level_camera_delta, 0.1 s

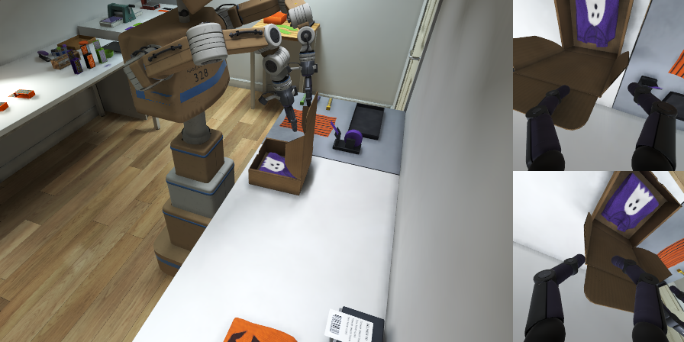R 127 626 1002, 28 96 4, -17 1 98, 40, tips 0 -29 146, 0 28 147. L 211 639 1195, 11 94 -32, 19 30 94, 90, tips 0 54 146, 0 -53 147. Base. Camera 947, 0 64 76, 100 0 0

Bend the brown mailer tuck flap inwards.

R498488507496483494501t500500500i500500500 L502494506493502500501t500500500i500500500 B500500500
